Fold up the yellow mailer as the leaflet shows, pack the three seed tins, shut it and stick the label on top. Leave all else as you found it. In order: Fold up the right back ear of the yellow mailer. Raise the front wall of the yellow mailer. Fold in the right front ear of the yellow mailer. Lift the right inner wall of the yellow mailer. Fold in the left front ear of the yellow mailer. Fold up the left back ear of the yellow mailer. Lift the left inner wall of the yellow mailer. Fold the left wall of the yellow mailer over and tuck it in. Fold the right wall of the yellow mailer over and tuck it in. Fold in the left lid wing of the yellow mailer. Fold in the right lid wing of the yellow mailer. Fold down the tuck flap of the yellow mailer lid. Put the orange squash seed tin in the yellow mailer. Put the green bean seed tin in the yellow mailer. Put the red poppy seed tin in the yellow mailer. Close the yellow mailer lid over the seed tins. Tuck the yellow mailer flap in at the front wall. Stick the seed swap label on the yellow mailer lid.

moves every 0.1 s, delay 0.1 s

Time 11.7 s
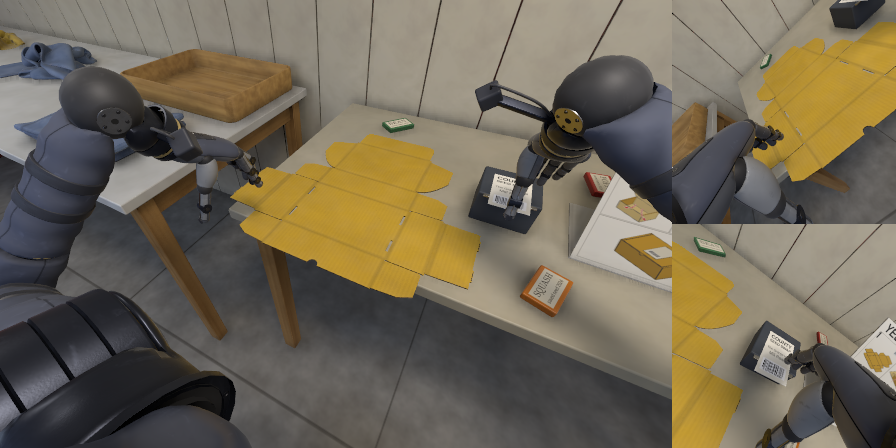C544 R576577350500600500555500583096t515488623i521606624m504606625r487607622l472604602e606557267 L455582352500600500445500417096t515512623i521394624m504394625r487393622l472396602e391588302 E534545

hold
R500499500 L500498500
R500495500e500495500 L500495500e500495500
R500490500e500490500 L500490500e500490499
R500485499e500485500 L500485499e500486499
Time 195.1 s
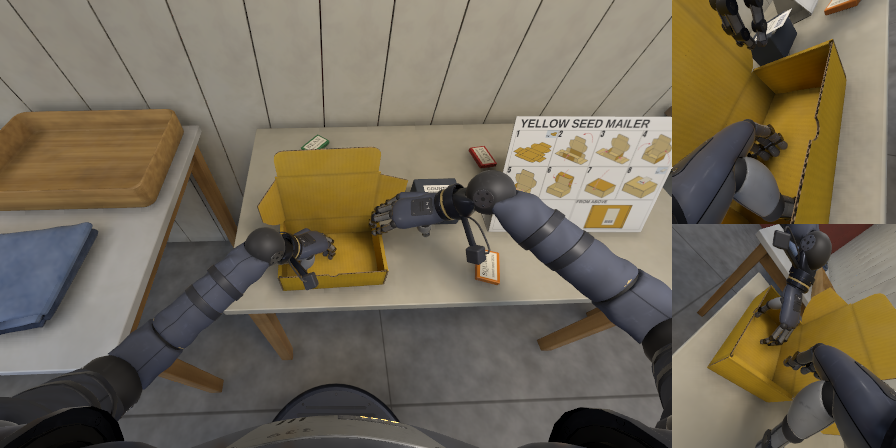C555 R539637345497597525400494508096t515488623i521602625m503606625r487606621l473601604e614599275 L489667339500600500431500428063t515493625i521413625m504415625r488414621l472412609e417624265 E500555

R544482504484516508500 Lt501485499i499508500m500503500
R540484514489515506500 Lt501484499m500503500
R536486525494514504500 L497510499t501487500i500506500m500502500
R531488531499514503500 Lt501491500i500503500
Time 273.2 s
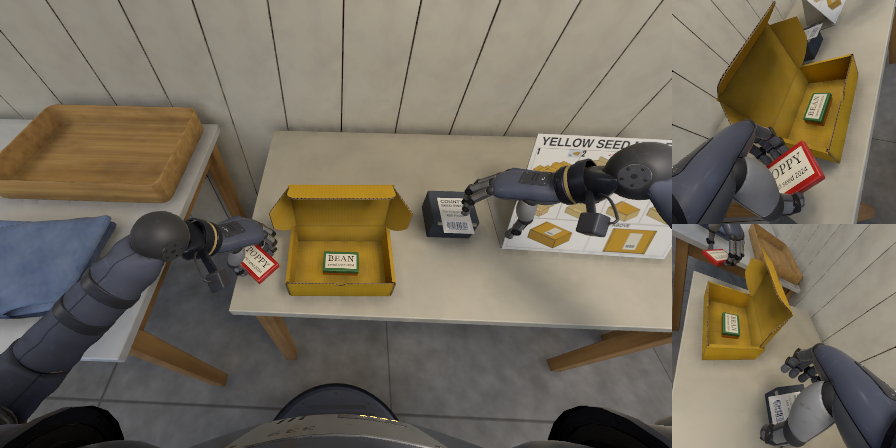C555 R574615336496600503421495561071t515503625i521589625m504590626r488590622l473592608e636570254 L462639324500600500432500426050t515488624i520422625m504422626r488422621l473427609e390610252 E500555

L558510504500477500500e569540509
L561505508500471501500
L560504510500469501500e578524514
L555506513501470500500e559507527
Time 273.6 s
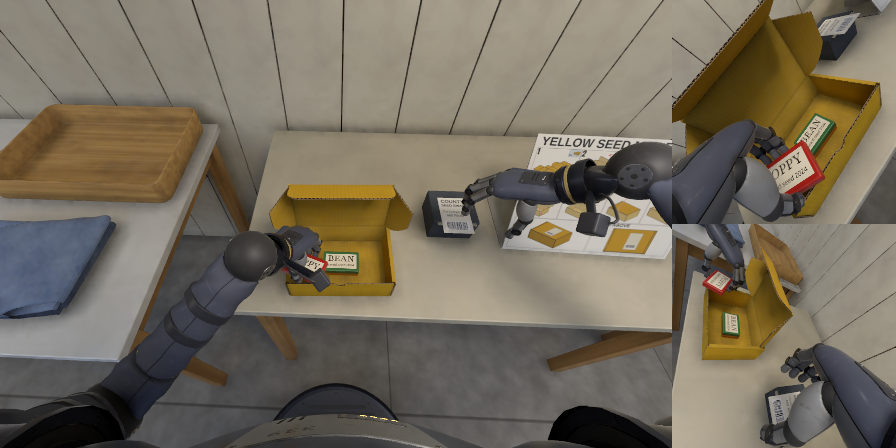C555 R573615336496600503421495561071t515503625i521589625m504590626r488590622l473592608e636570253 L488643326500600499464499407050t515488624i520422625m504422626r488422621l473427609e418627256 E500555

L540512528501476500500e540497534
L523520540501483500500e532494528
L511530530500489500500e520498510
L504535512500494500500e508501497
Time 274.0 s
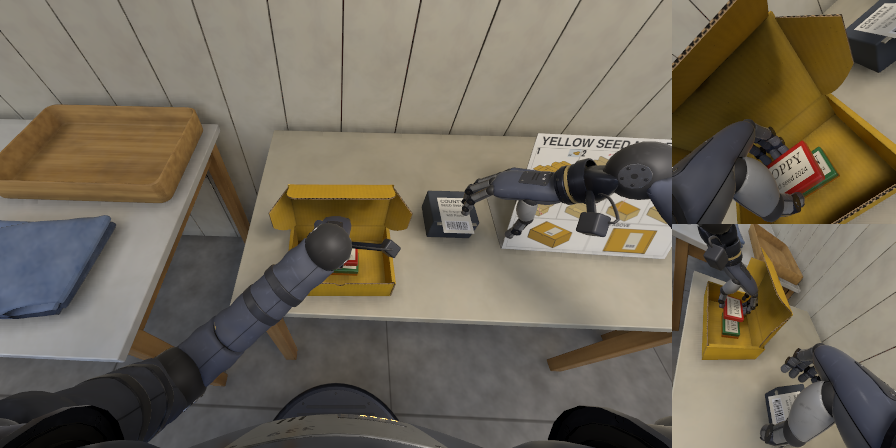C555 R573615336496600503421495561071t515503625i521589625m504590626r488590622l473592608e636570253 L504650339500600500496500400050t515488624i520422625m504422626r488422621l473427609e439628267 E500555

L501529502500497500500
L499520499
L498511500
hold
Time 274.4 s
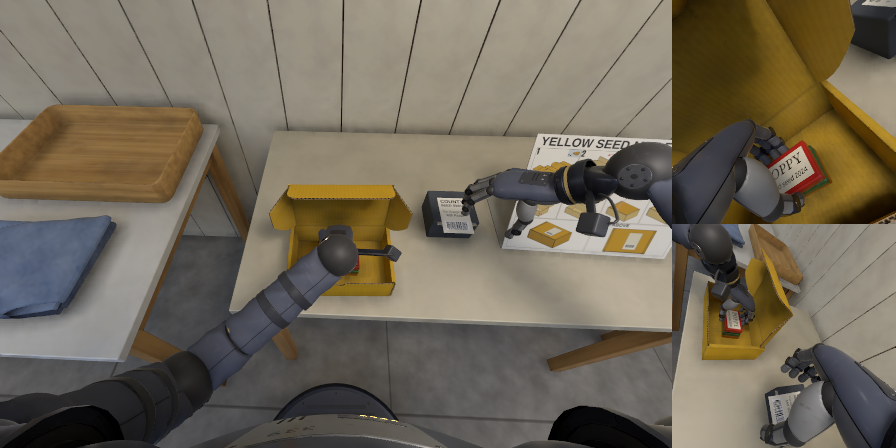C555 R573615336496600503421495561071t515503625i521589625m504590626r488590622l473592608e636570254 L504662340500600500500500400050t515488624i520422625m504422626r488422621l473427609e442628267 E500555

hold
hold
hold
hold
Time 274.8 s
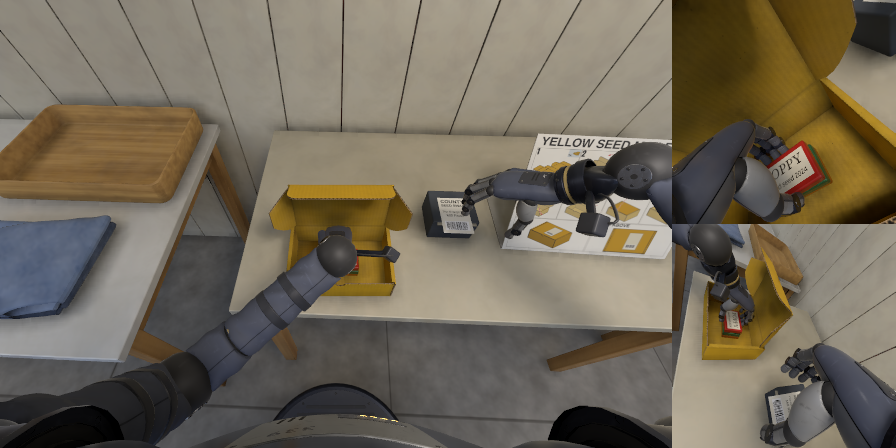C555 R573616336496600503421495561071t515503625i521589625m504590626r488590622l473592608e636570253 L504662340500600500500500400050t515488624i520422625m504422626r488422621l473427609e442628266 E500555

hold
L499500500
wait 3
Lt500488499i500506499m500504499r500501500
Lt500499500i500501500m500501500r500501500
Lt500501500i500498500m500499500r500498500l500498500
Lt500502500i500497500m500497500r500497500l500497500
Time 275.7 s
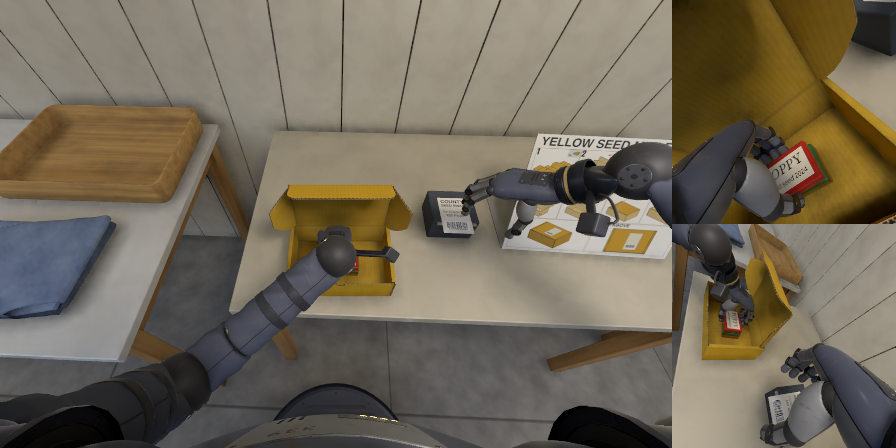C555 R573616336496600503421495561071t515503625i521589625m504590626r488590622l473592608e636570253 L504662340500600500500500400051t515488624i521422625m504422626r488422621l473427609e441628266 E500555

Lt500503500i500496500m500496500r500495500l500495500
Lt500507500i500493500m500491500r500492500l500488500
Li500492500m500491500r500491500l500486500
Lt500504500
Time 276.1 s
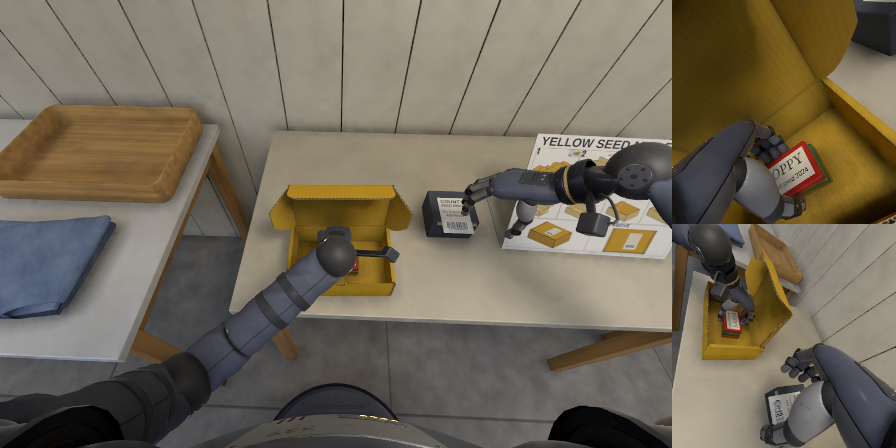C555 R573616336496600503421495561071t515503625i521589625m504590626r488590622l473592608e636570253 L504662340500600500500500400061t515493625i521417625m504417626r488416621l473420610e441628266 E500555

Lt500501500i500497500
Ll500498499
Lt500499500
hold
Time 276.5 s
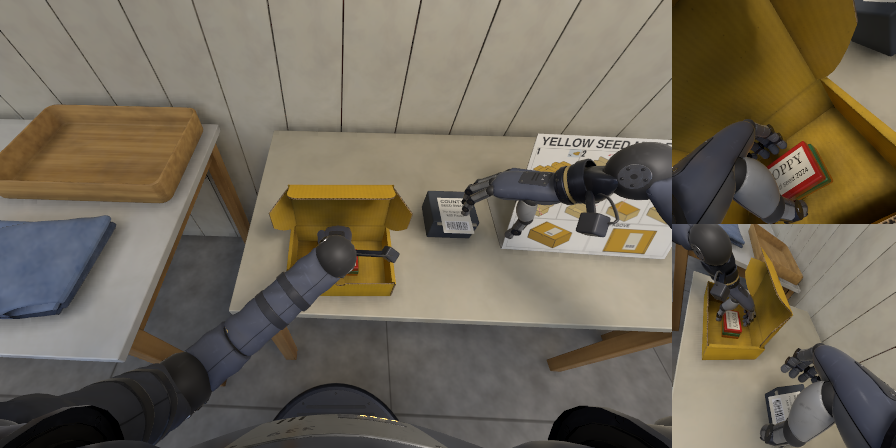C555 R573616336496600503421495561071t515503625i521589625m504590626r488590622l473592608e636570253 L504662340500600500500500400071t515497625i521411625m504410626r488410621l473410609e441628266 E500555

hold
R486506504507508506500t500508500i500492500m500492500r500492500l500488501 L498483496500502500500t500492500i500509500m500508500r500509500l500511501
R472513508513516513500t500512500i500488500m500488500r500488500l500486501 L496466493500504500500t500488500i500512500m500512500r500512500l500514501
R467514507515518515500t500511500i500489500m500488500r500488500l500493501 L494462491501505500500t500489500i500512500m500512500r500512500l500507500
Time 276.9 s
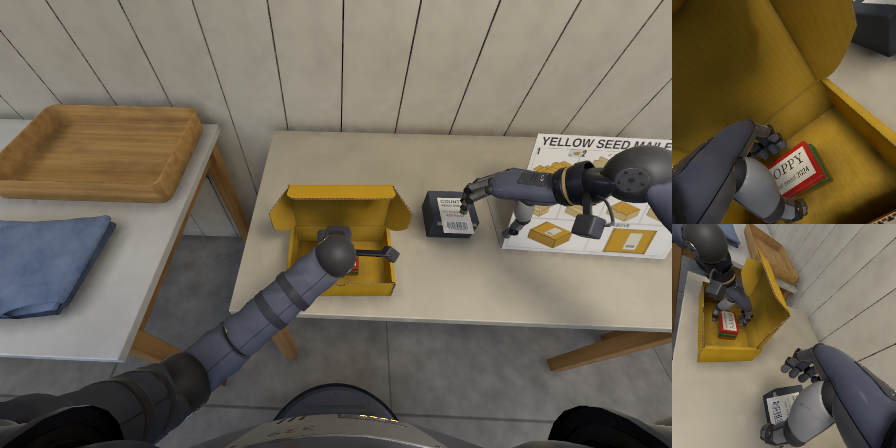C555 R573616336495600505422493563071t515504625i521589625m504590626r488590622l473591608e637570252 L504661340500600499500499400070t515496625i521411625m504411626r488410621l473409608e441628266 E500555

R471510505517517514500t500509500i500495500m500494500r500495500l500496500e492532482 L490471483500508500500t500496500i500505500m500506500r500505500l500504500
R477507504518516513500t500502500i500497500m500496500r500496500l500498500e481555473 L485481475499511500500t500497500i500503500m500504500r500503500
R482507504518517512500t500503500i500498500r500498500e467571465 L483486471500512500500t500497500e470499490
R488505504514515509500t500505499i500495499m500497499e463562468 L471489477500517500500t500498500e454493490
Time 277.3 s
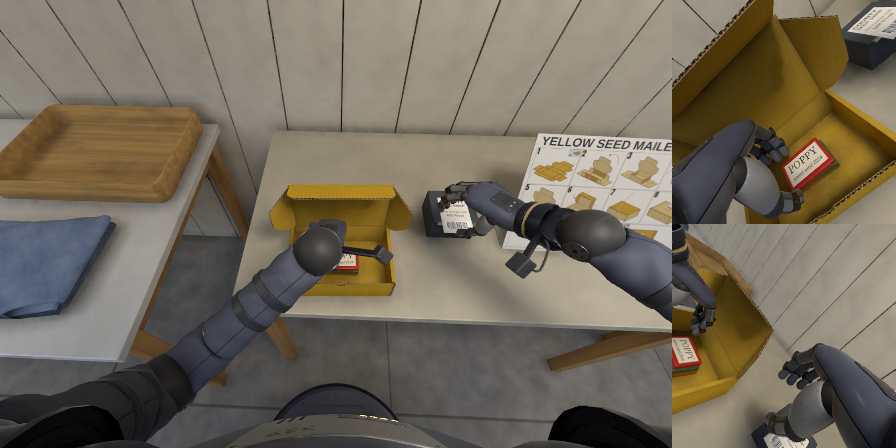C555 R558621340477591535449458575045t515517625i521577626m504576626r488577622l473578609e633584244 L499646332500600500487500401046t515485625i521424625m504424626r488423621l473422609e434628265 E500555

R494503502509510505500t500502500i500499500m500500499e472539478 L450494487499527500500t500490499i500506499m500503499e429481490
R497501501505505502500e484519488 L436497493499533500500t500499500i501500500m500500499e412466488
R498501501m500501500 L432497492500533500500i500499500m500499500
L444484496502524498500
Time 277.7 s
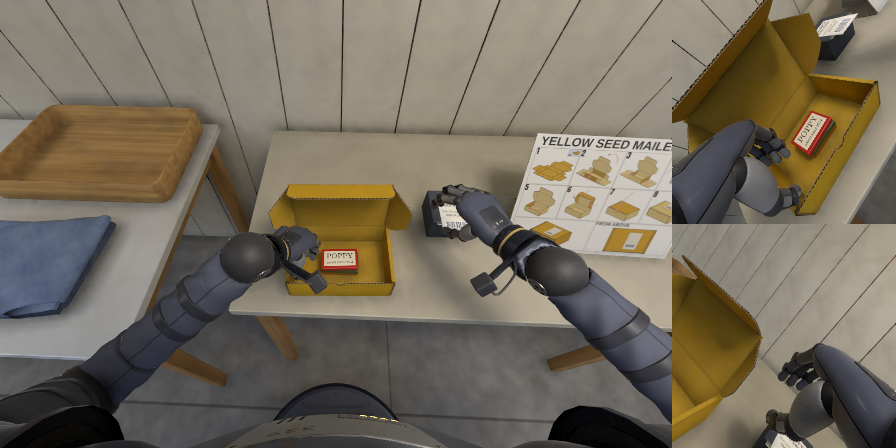C555 R555622342475582552465443574041t515519624i521574625m504575625r488576622l473578609e621603234 L480643325500600500451500413036t515478624i521428625m504426625r488424621l473422609e406620260 E500555

L465465506507510494500i500499500
L480453519511499490500
L485451531515491487500
L482465535520486485500
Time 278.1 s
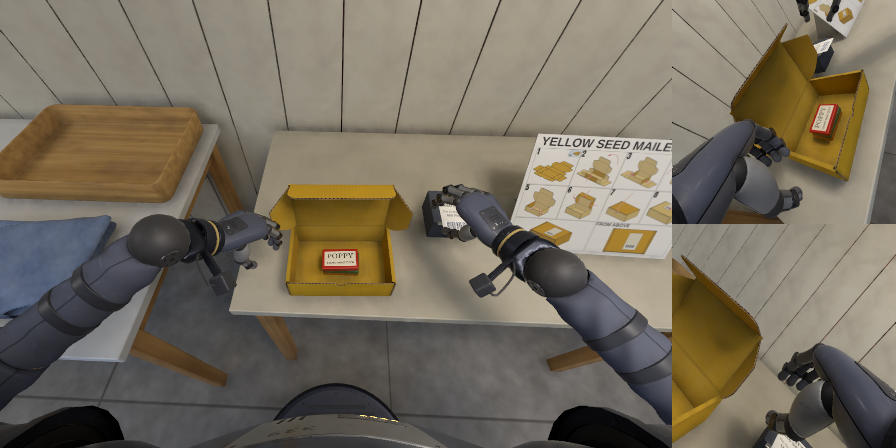C555 R555622343476582552465442574041t515519625i521575626m504575625r488576622l473578609e621603234 L464632326506600508434510425041t515481625i521425625m504425626r488424621l473422609e384603254 E500555

L475489528524483483500
L473504519524484485500
R499499499 L482508509516489491500e514516462
R500500505499500499500 L493508509507494497500e510510488
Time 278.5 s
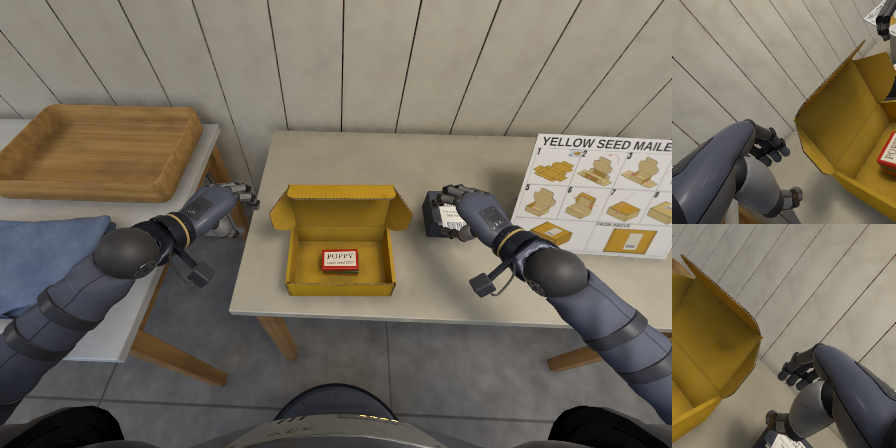C555 R555622342476582552465443574041t515519625i521575626m504575625r488576622l473578609e621603234 L454620341524586545460551424042t515482625i521425625m504425626r488424621l473422609e384606238 E500555

R499501521497500499500 L500506523500498500500e507507517
R498500535496500498500 L502503536496500502500
R497500540495500498500 L503502540495500503500
R497500535495500498500 L503501534495499502500
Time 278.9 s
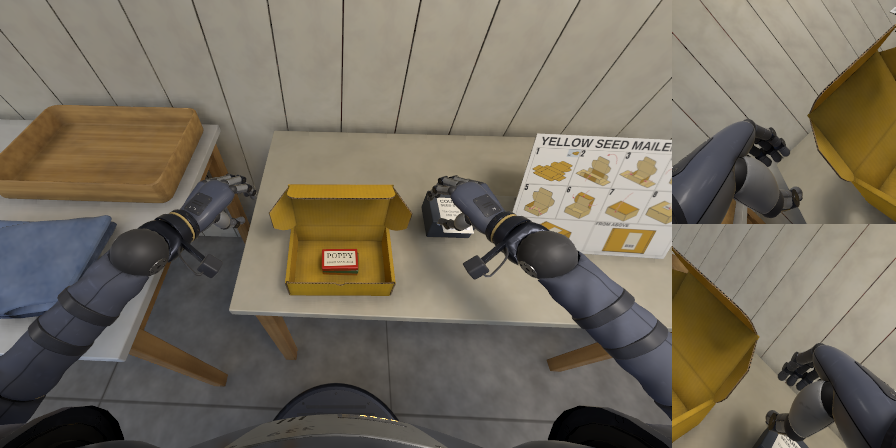C555 R554623351477584549464446576041t515519625i521575626m504575625r488576622l473578609e620604244 L452622350523584549464554424042t515482625i521425625m504425626r488424621l473422609e387609244 E500555

R498499518 L502499517
L500498503
hold
hold
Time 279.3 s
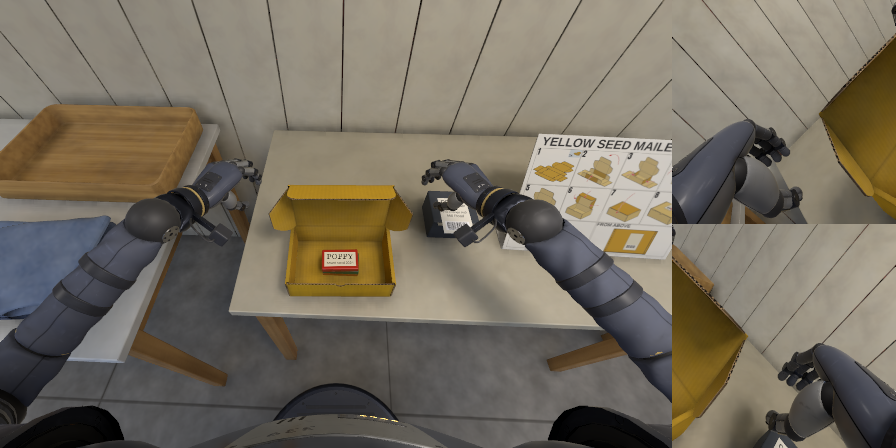C555 R553623359479587545463450579041t515519625i521575626m504575625r488576622l473578609e619604253 L453623359521587545464550421042t515482625i521425625m504425626r488424621l473422609e389609253 E500555

R485500500 L514501500
R471501500 L529501500
R466500499 L533500499500501500500
R466500497 L532500498
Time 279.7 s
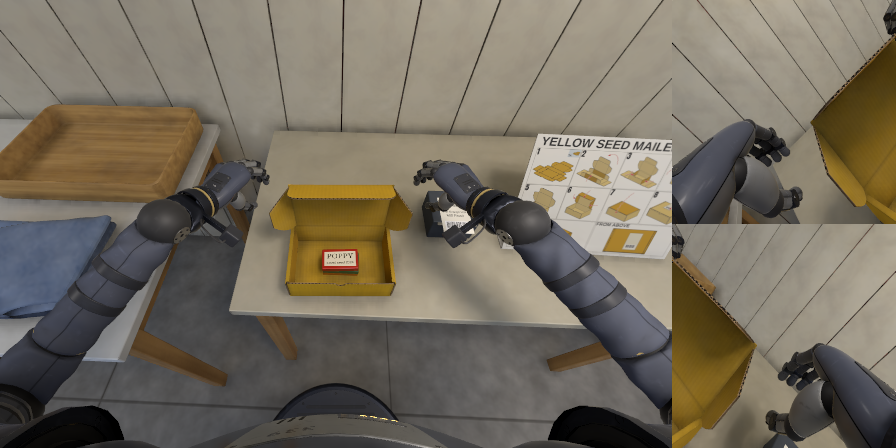C555 R547623359479587545463450578041t515519625i521575626m504575625r488576622l473578609e614608256 L459623359521586546464550421042t515482625i521425625m504425626r488424621l473422609e394613255 E500555

R469500497 L530500498
R473501498 L526500497
R479502495501500501500 L521502494502500500500
R483504489504500502500 L517504489504500498500
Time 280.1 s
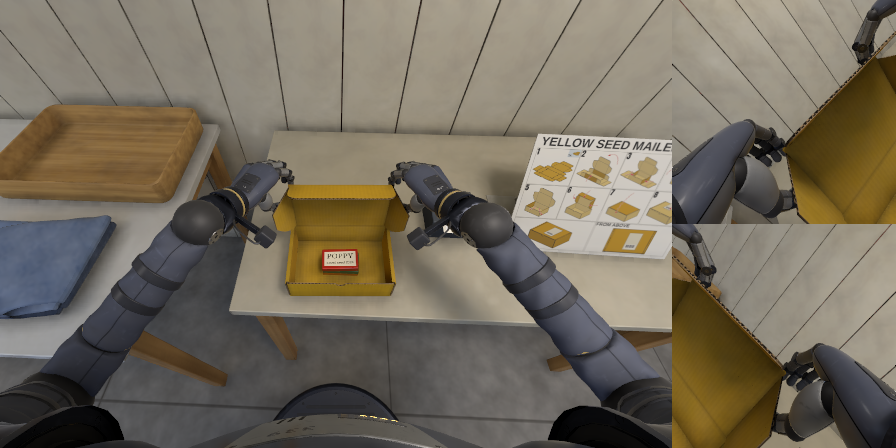C555 R534623358479587545463450578041t515519625i521575626m504575625r488576622l473578609e603616259 L472623358521587545463550422042t515482625i521425625m504425626r488424621l473422609e404619259 E500555

R490507481507500503500t501500500 L509507481507500496500
R497510475510500505500 L502510474510500495500
R500513472512500506500t503499500 L499513472511500494500t503499500
R501515473513500506500t504499500 L499515474512500494500t504499500
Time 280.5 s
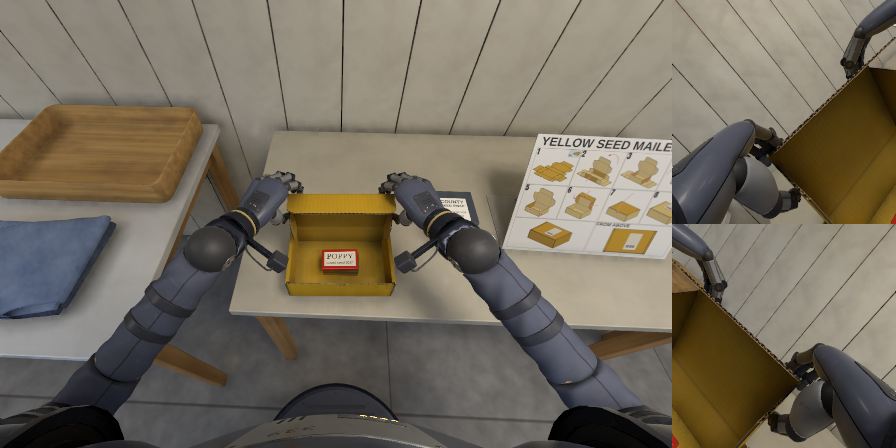C555 R529625351475581554466441573041t512519624i521575626m504575625r488576622l473578609e599621248 L476625351525580554466559427042t513482624i521425625m504425626r488424621l473422609e408624247 E500555

R502519477514500507500t505499500 L498519477515500493500
R502524479516500507500t505500500 L498523479516500492500t504500500
R503527481517500507500 L497527481516500492500t504500500
R503529483517500508500 L497529484517500492500
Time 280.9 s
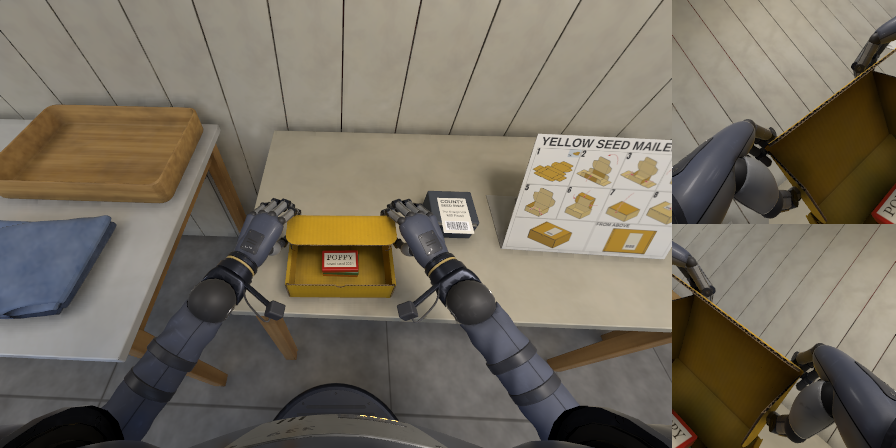C555 R530632342468564569473423558043t515518624i521576626m504575625r488576622l473578609e592624225 L476632342533564569473577442041t514481624i521425625m504425626r488424621l473422609e414626226 E500555

R504530486516500508500 L497529487516500492500
R504529489514501507500 L496528489514500493500
R502518494508501504500 L497518493509500496500t502501500
R501507498503500501500 L499507498503499498500
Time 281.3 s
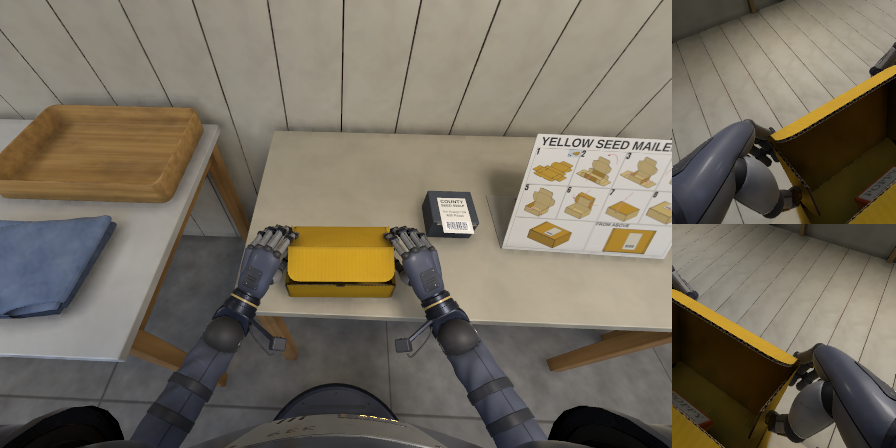C555 R531643336462542582483409538042t516518624i521576626m504575625r488576622l473578609e579626216 L475643336539542582482591462041t516481624i521425625m504425626r488424621l473422609e424627216 E500555

Ri500499499
R500501499t501500500
Lt501501501
R502500500499500500500t500494500i500504500m500505500r500505500l500505500 L500500500499501500500
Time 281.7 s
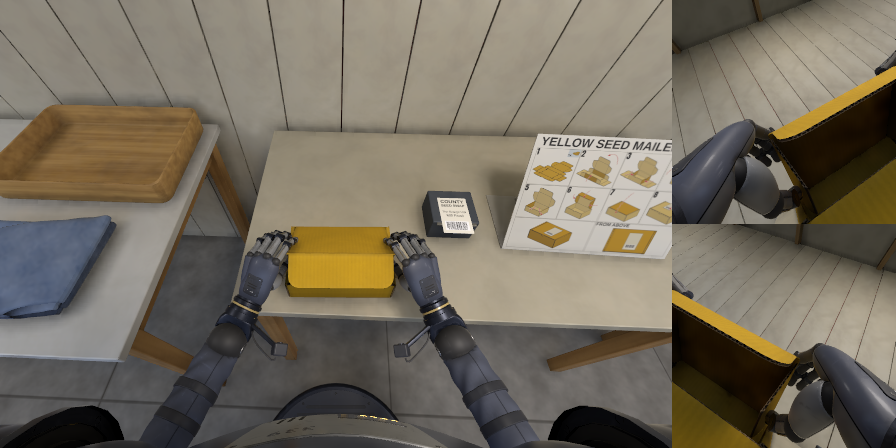C555 R531645335461539583483408535042t516519624i521575625m504575625r488576622l473578609e578627215 L475645335539539584484592465041t516481624i521425625m504425626r488424621l473422609e426627216 E500555

R512495502496497498500t500484500i500515500m500513500r500513500l500513499 L499498499496504502500t501501501
R522490503493495496500t501473499i500524500m500521500r500518500l500519497 L499497498493506504500
R527488504491494496500t501469496i500524499m500525500r500525500l499520493 L499497498491507505500t501501500
R528487502491495496500t499482498i500515499m500518500r500518500 L499496499491509506500
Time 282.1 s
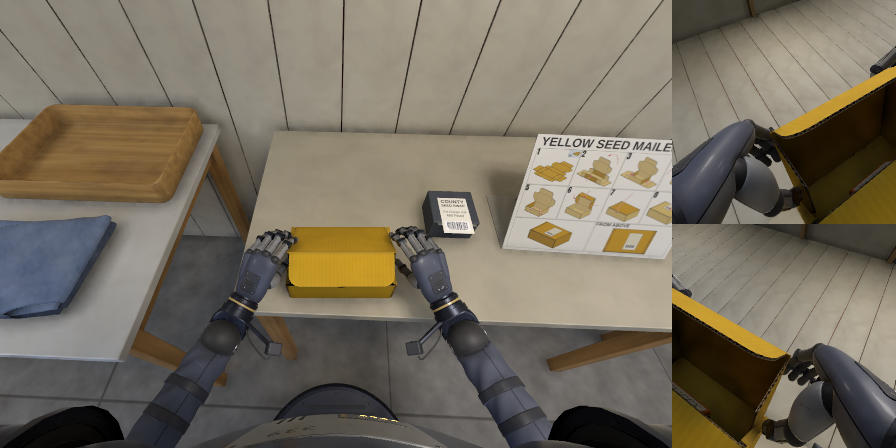C555 R536643336459545579479411540071t516503624i521590625m504588625r488588622l472591608e588624217 L475644335542545579479589460042t516482625i521424625m504425626r488424621l473422609e420626217 E500555

R525481491490500495500t499495499i500507499r500511499 L498494501488514509500i500502500
R521477479488505494500t499502501l500503499 L498493503485518512500
R515479477490505495500 L496494502486516512500t499499500i500502500
R512484482493504496500 L496496502489513510500i500502500
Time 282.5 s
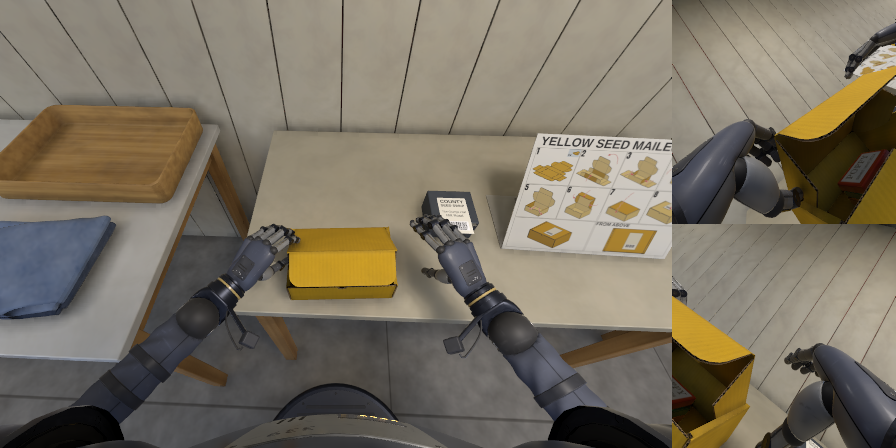C555 R547636331463561570472421554096t515487623i521606624m504606625r487607622l471604602e605613214 L474643334548564560458577451043t516483625i521424625m504425626r488424621l473422609e394615232 E500555

R511487486494503497500 L499496502490511509500
R508489487495503497500 L499496502491510508500i500503500
R501494488496501498500 L498497502493510508500
R495499488497500498500 L499497502495509508500i500503500
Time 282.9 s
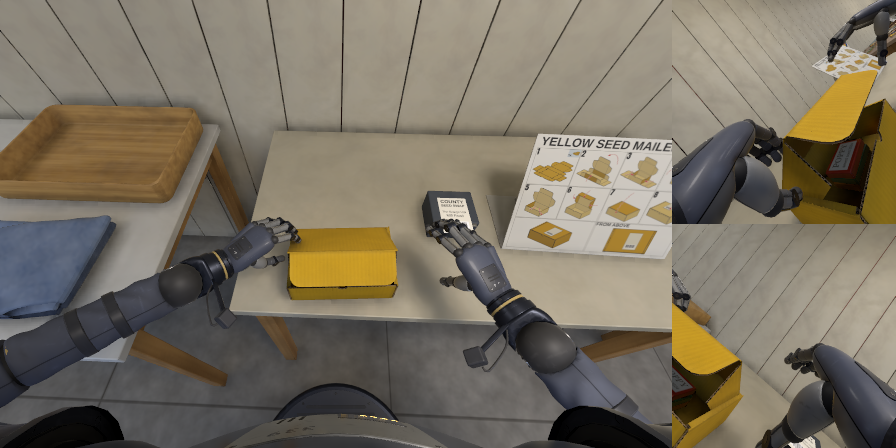C555 R552630324470569565471428563096t515487623i521606624m504606625r487607621l472603603e610605207 L473641334547579540440562449042t515482625i521424626m504425626r488424621l473422609e378596254 E500555

R493501489498499499500 L499498502495508508500
R493501489498499499500 L501498501495508507500
R493501489498499499500 L501498501495509507500
R492500489497499499500 L501498502495509508500i500503499
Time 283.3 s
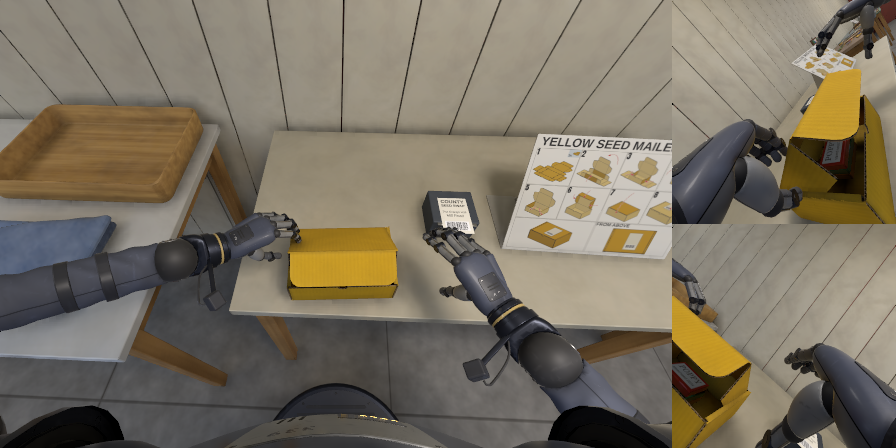C555 R550630319471572563469431565096t515487623i521606624m504606625r487607621l472603603e610603204 L473641335542586530428551453042t515482625i521424626m504425626r488424621l473422609e375580270 E500555

R492500488497499499500 L500498502495509509500
R492501488498499499500 L500498502495509509500
R490501489498499499500 L500498502495508509500
R476502493497501499500 L500498502495509509500
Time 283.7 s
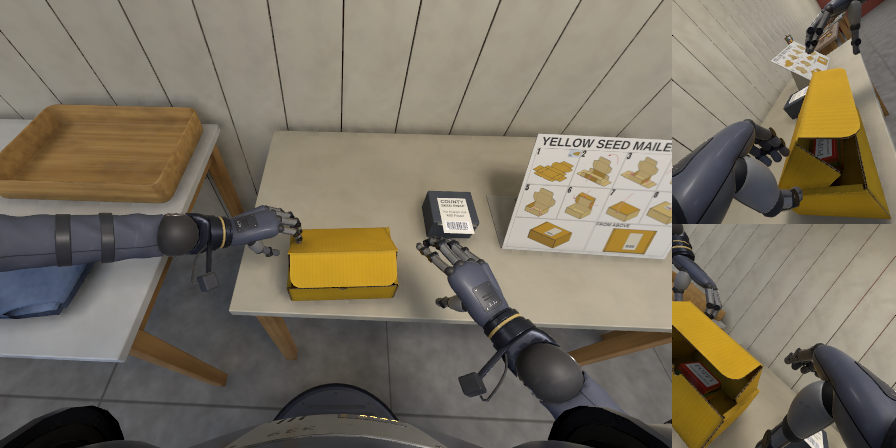C555 R546630313471575559467434568096t515487623i521606624m504606625r487607621l472603603e609602201 L473640336534593517416538461042t515482625i521425625m504425626r488424621l473422609e378561286 E500555

R460503497496503498500 L500498502496510510500i501503500
R452503500496503498500 L500498502497510511500
R449503501496503499500 L499498503497510510500
R451504503497504499500 L500499502497508508500e524477516
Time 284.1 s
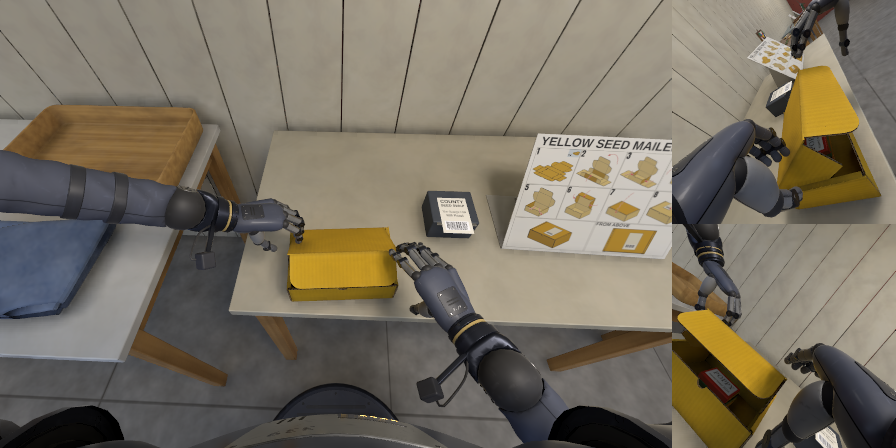C555 R534631311475579556468438572096t515487623i521606624m504606625r487607621l472603603e595612201 L472639337523597509408525470042t515482625i521425625m504425626r488424621l473422609e389543299 E500555

R453504505497504499500e443524507 L500499501498505505500
R454504506497503499500e454519514 Li500501500
R456505507496503499500e464516520 L500500500500501501500i501500500
R464507510495503498500e474515527 Li500499500
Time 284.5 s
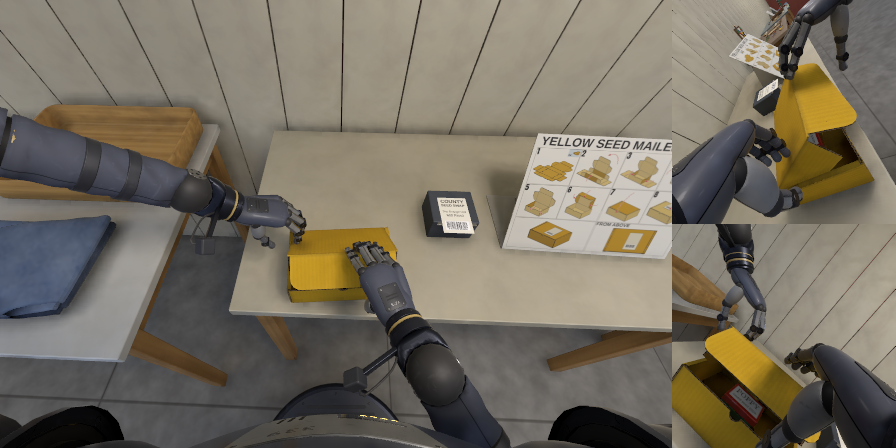C555 R510633313480582553471443577096t515487623i521606624m504606625r487607621l472603603e571623204 L472638337514599503403515479041t515482625i521427625m504425626r488424621l473422609e396536304 E500555

R475508513493502498500e483514533
R486509515490501497500e493514540
R495511517487500496500e500512546
R498512519486500496500e502509549 Li500499500
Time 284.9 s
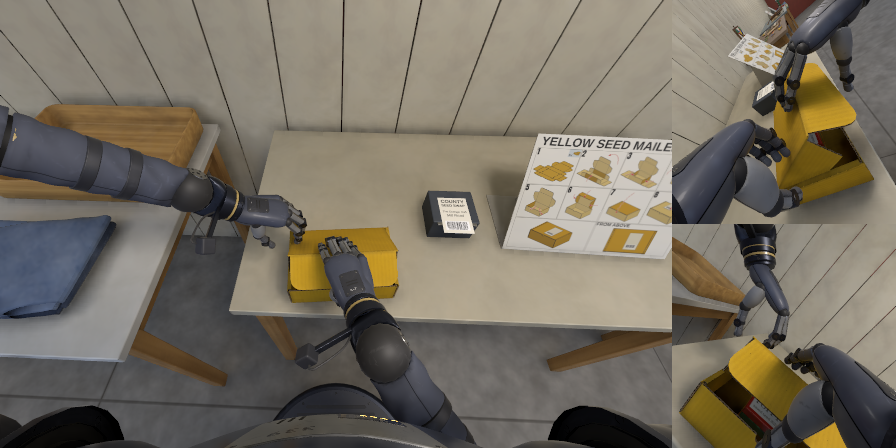C555 R498637318486588545472453584096t515487623i521606624m504606625r487607621l472603603e562630218 L472638337514599503403514479041t515482625i521426625m504425626r488424621l473422609e397536304 E500555

R499510518487500496500e502506547 L501500502
R500506511492500497500e501503530 L502497515496503503500e514496509
R500502504497500499500t500503501e500501511 L503493529491507507500i500498501e531491518
Rt500504501i500497501 L505493537489509508500e539496522
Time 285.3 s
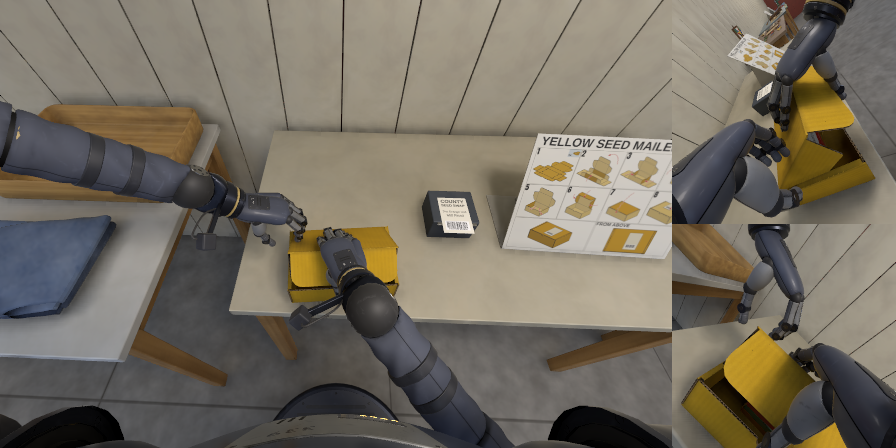C555 R498641324491595530470469590096t515484622i521608623m504607625r487607621l472603603e563633236 L472637338514599502403514480041t515482625i521426625m504425626r488424621l473422609e399535306 E500555

Rt500505501i500496501 L509496539490508507500i500499500e538508521
Rt500504501 L516506539494504505500i500501500e532526519
Ri500495502 L522516538e528538516
R500502500t499502501 L527523532e526544513
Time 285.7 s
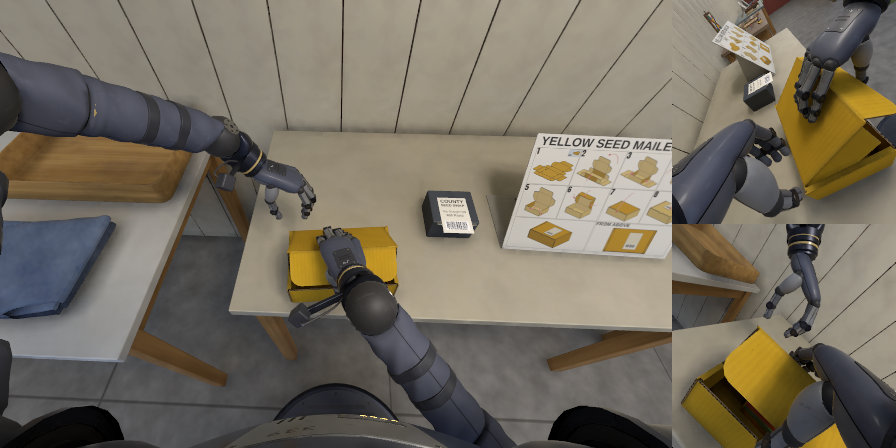C555 R497641325491595529470470590096t516488623i521608623m504607625r487607621l472603603e562633236 L475635354502599487400501490042t515482625i521424626m504425626r488424621l473422609e414539315 E500555

Ri500495502 L531528524501500500500e527548508
Ri500494502 L532533513
Rm500498501 L533537505e530540501
Rt499504501i500493502 L529537500e524540497
